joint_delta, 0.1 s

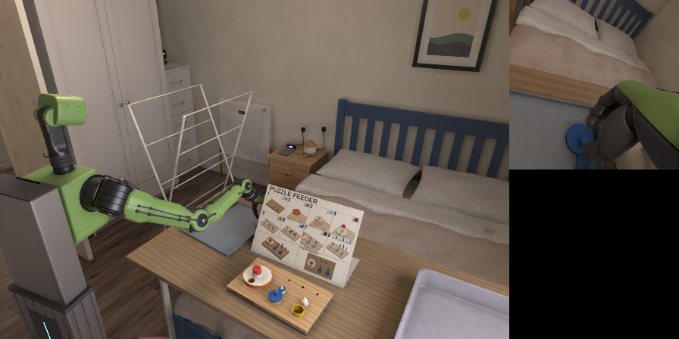R joints 44 23 54 -67 30, 674 -434 52, 1 1 -100, 75 -66 0, 27, tips 15 26 125, 24 68 126, 6 68 126, -10 40 66. Torso joints 696. Base. Camera -650 -981 995, 82 36 -44, 39 -92 -2

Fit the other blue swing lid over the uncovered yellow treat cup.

R499500496506501501t500500500m500500500r500500500 B500500500
